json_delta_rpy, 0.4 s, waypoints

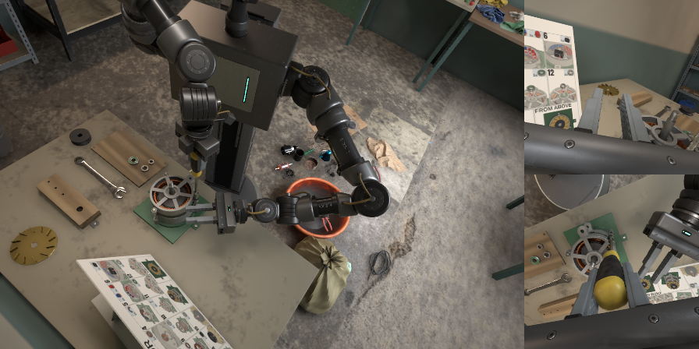R 408 32 303, 1 0 -100, 46 89 0, 29. L 510 57 196, 43 -90 1, -90 -43 0, 24. Base. Camera 858 215 973, -58 -1 -81, -27 95 18

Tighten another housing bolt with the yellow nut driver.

{"right": {"position": {"x": 0.4, "y": 0.3, "z": -2.4}, "rotation": {"roll": 0.0, "pitch": 0.0, "yaw": 19.0}, "grip": 0.00}, "left": {"position": {"x": 0.0, "y": 0.2, "z": 0.2}}}
